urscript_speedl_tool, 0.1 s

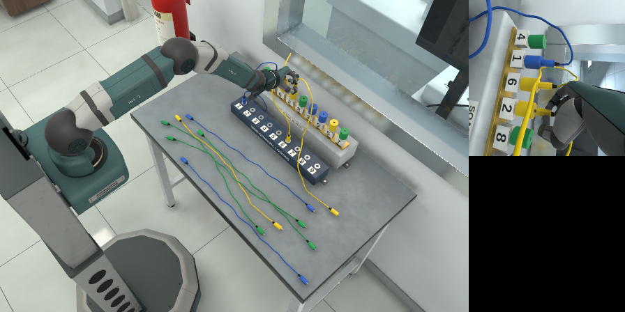R 223 1145 1092, 75 65 -8, 20 -11 97, 1, tips 16 36 106, 19 60 107, 7 43 67. Base. Camera 2125, -1 82 57, 100 1 0

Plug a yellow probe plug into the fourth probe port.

speedl(in_tool([0.000, 0.000, 0.000, 0.00, 0.00, 0.00]), a=5)
rq_move(221)
set_thumb([0.003, -0.015, 0.008])
set_index([-0.005, 0.013, 0.002])
set_middle([0.000, 0.000, 0.000])
set_base([0.000, 0.000, 0.00])
